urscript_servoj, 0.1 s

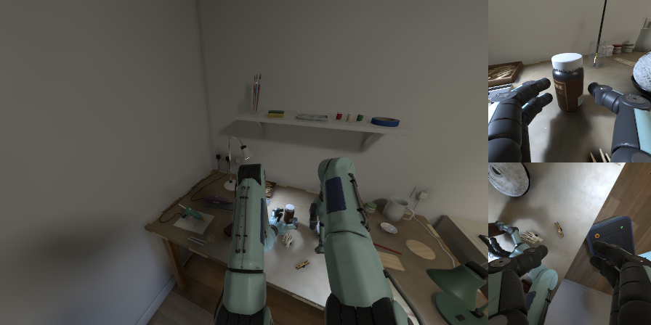R joints -74 76 -52 35 -3 119 121, 418 371 259, 0 -1 -100, -41 -91 0, 79, tips 0 -51 176, 15 50 178, -15 50 178. L joints 56 39 -2 127 126 91 -127, 518 660 54, 86 47 -21, 48 -88 0, 67, tips 0 45 177, 15 -44 178, -15 -44 178. Torso joints 418. Camera 5 86 784, 33 83 -45, 93 -38 0
servoj([-1.2920, 1.3335, -0.9065, 0.6101, -0.0567, 2.0693, 2.1145]) # right
rq_move(123) # right
set_thumb([0.000, -0.051, 0.176]) # right
set_index([0.015, 0.050, 0.178]) # right
set_middle([-0.015, 0.050, 0.178]) # right
servoj([0.9691, 0.6833, -0.0383, 2.2181, 2.1953, 1.5813, -2.2105]) # left
rq_move(143) # left
set_thumb([0.000, 0.045, 0.177]) # left
set_index([0.015, -0.044, 0.178]) # left
set_middle([-0.015, -0.044, 0.178]) # left
set_torso([0.418])

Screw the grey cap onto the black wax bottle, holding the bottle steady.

servoj([-1.2925, 1.3332, -0.9065, 0.6116, -0.0560, 2.0678, 2.1150]) # right
rq_move(121) # right
set_thumb([0.000, -0.052, 0.176]) # right
set_index([0.015, 0.051, 0.178]) # right
servoj([0.9864, 0.6062, -0.0655, 2.2957, 2.1583, 1.5434, -2.1801]) # left
rq_move(142) # left
